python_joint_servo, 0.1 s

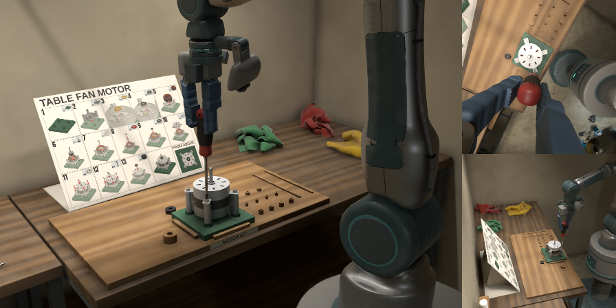R joints -13 0 107 0 73 -91, 428 93 264, 0 0 -100, -97 -24 0, 31. Torso joints 52. Base. Camera -441 611 579, 78 -51 -35, -56 -83 -2
arm.servo_j([-0.231, -0.005, 1.872, -0.003, 1.272, -1.582])
arm.gripper.move(0.031)
torso.move(0.052)
base.move(0.000, 0.000, 0.000)

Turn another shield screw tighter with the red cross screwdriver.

arm.servo_j([-0.224, 0.002, 1.873, 0.017, 1.274, -1.526])
arm.gripper.move(0.022)
